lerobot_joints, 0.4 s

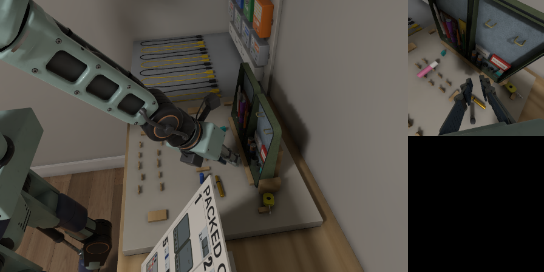R joints 51 42 45 123 -45 0 148, 559 -5 90, 50 31 -81, 76 -60 25, 22. Torso joints 409. Base. Camera 449 -481 618, 8 73 -68, 99 -15 -4
{"j1.pos": 51.2, "j2.pos": 42.1, "j3.pos": 44.9, "j4.pos": 123.0, "j5.pos": -44.8, "j6.pos": 0.4, "j7.pos": 147.8, "grip.pos": 16, "t1.pos": 408.5, "forward.pos": 0.0, "left.pos": 0.0, "turn_left.pos": 0.0}

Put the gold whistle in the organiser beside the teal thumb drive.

{"j1.pos": 43.7, "j2.pos": 42.5, "j3.pos": 49.9, "j4.pos": 111.6, "j5.pos": -45.7, "j6.pos": 32.9, "j7.pos": 138.7, "grip.pos": 16, "t1.pos": 408.5, "forward.pos": 0.0, "left.pos": -0.1, "turn_left.pos": 0.0}
